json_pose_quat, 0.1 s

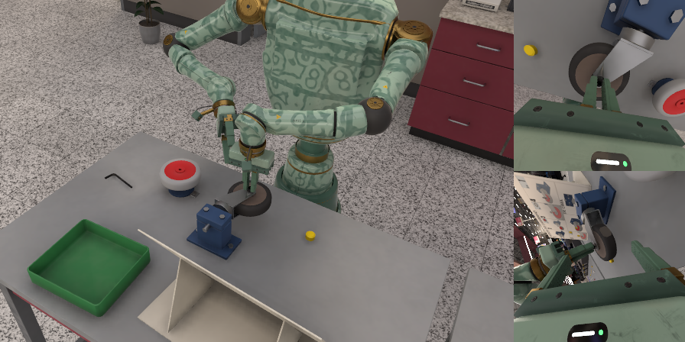R 400 -132 153, 70 53 -48, -38 -29 -88, 110. L 481 -23 130, 1 1 -100, 8 -100 0, 10. Base. Camera 1342 373 966, -71 -31 -64, -44 89 6
{"right": {"position": [0.400, -0.132, 0.153], "rotation": [0.457, -0.770, 0.384, -0.226], "gripper": 0.110}, "left": {"position": [0.481, -0.023, 0.130], "rotation": [0.003, -0.999, -0.040, -0.005], "gripper": 0.010}, "base": [0.000, 0.000, 0.000]}

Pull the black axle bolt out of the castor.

{"right": {"position": [0.399, -0.132, 0.154]}, "left": {"position": [0.479, -0.025, 0.129], "rotation": [0.002, -0.964, -0.264, 0.000], "gripper": 0.000}}
